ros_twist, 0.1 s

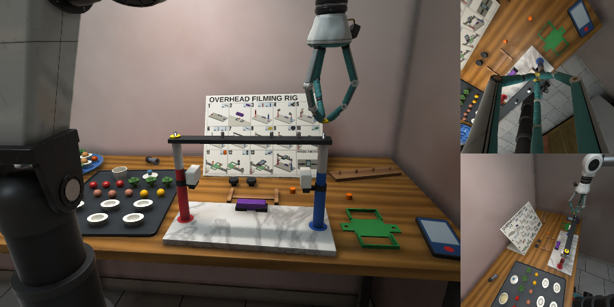R 313 -472 1090, 1 0 -100, -97 -23 -1, 11, tips 0 -11 198, 11 6 198, -10 6 198. Base. Camera -346 -366 1253, 92 15 -35, 14 -99 -5

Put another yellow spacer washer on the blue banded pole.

twist: {linear: {x: -0.041, y: 0.012, z: 0.011}, angular: {x: 0.00, y: 0.00, z: 0.00}}
gripper: {position: 0.000}
thumb: {thumb_x: 0.000, thumb_y: 0.000, thumb_z: 0.000}
index: {index_x: 0.000, index_y: 0.000, index_z: 0.000}
middle: {middle_x: 0.000, middle_y: 0.000, middle_z: 0.000}
cmd_vel: {linear: {x: 0.000, y: 0.000}, angular: {z: 0.00}}
